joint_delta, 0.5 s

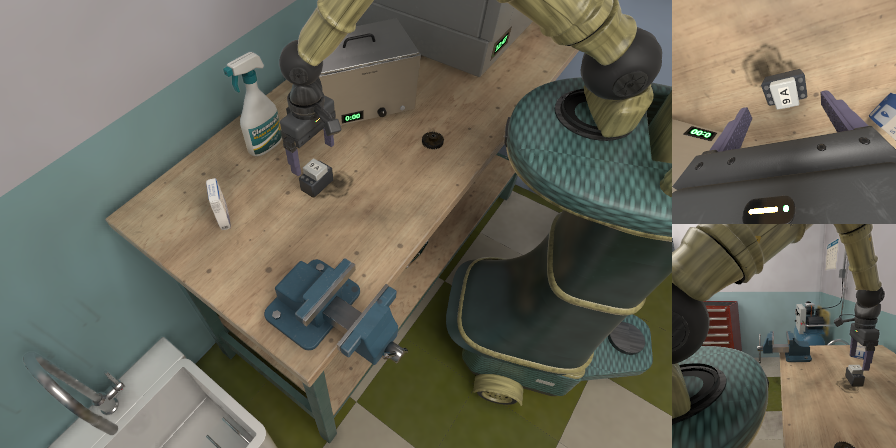R joints -14 49 0 94 1 37 35, 579 126 94, 0 0 -100, 38 93 0, 97. Torso joints 731. Camera 282 778 798, 22 -56 -80, -95 -30 -5

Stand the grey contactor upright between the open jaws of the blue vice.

R498523500501501476501500
